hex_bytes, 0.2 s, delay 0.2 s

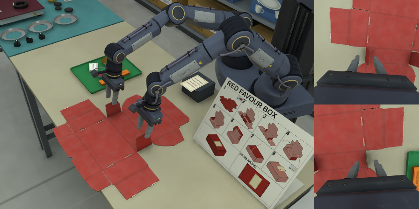R -188 955 1108, -14 99 -10, -58 0 81, 44. L -40 938 900, -21 98 -7, -59 -7 81, 44. Base. Camera 1052, 1 67 75, 100 -1 0

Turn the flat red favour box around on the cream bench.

7E17F58B48008008009868008008008008008009A8800800800
